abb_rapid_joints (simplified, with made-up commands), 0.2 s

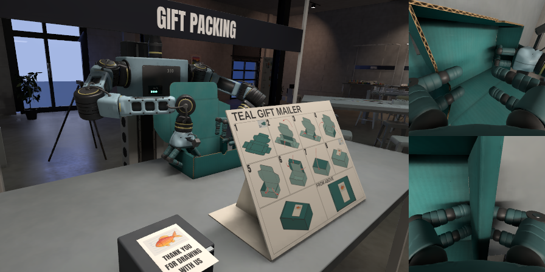R joints 68 34 -76 93 70 -96 148, 488 -141 9, -1 -7 -100, -2 -100 7, 12, tips 19 -15 106, 19 13 105, -19 12 106, -19 -13 107. L joints 66 41 -71 92 108 -65 130, 496 39 82, -6 -70 -71, 2 -71 70, 38, tips 19 27 112, 19 -27 111, -19 -27 111, -19 27 111. Torso joints 602. Base. Camera 1175 -595 349, -75 61 -26, 62 78 3
T_ROB_R: MoveAbsJ [68.0,33.6,-75.6,93.1,69.9,-96.0,147.7], v10, fine, tool0;
T_ROB_R: g_MoveTo 11.8;
T_ROB_R: Set_thumb [18.6,-15.2,106.5];
T_ROB_R: Set_index [18.6,12.9,105.3];
T_ROB_R: Set_middle [-18.6,11.6,106.1];
T_ROB_R: Set_ring [-18.6,-13.5,106.5];
T_ROB_L: MoveAbsJ [66.3,41.4,-70.6,91.8,107.6,-64.6,129.7], v10, fine, tool0;
T_ROB_L: g_MoveTo 38.3;
T_ROB_L: Set_thumb [18.6,27.4,111.6];
T_ROB_L: Set_index [18.6,-27.1,111.3];
T_ROB_L: Set_middle [-18.6,-27.1,111.3];
T_ROB_L: Set_ring [-18.6,27.0,111.5];
Set_torso [601.7];
Set_base [0.0,0.0,0.0];

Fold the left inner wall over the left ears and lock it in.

T_ROB_R: MoveAbsJ [67.9,33.6,-75.7,93.0,69.8,-95.9,147.5], v10, fine, tool0;
T_ROB_R: g_MoveTo 7.0;
T_ROB_R: Set_thumb [18.6,-12.7,104.5];
T_ROB_R: Set_index [18.6,8.9,102.3];
T_ROB_R: Set_middle [-18.6,5.6,102.4];
T_ROB_R: Set_ring [-18.6,-4.9,101.5];
T_ROB_L: MoveAbsJ [65.9,41.3,-70.5,91.6,107.8,-64.3,129.2], v10, fine, tool0;
T_ROB_L: g_MoveTo 39.5;
T_ROB_L: Set_thumb [18.6,26.9,111.4];
T_ROB_L: Set_index [18.6,-33.3,111.4];
T_ROB_L: Set_middle [-18.6,-33.4,112.5];
T_ROB_L: Set_ring [-18.6,27.2,111.5];
Set_base [0.1,-0.1,0.0];
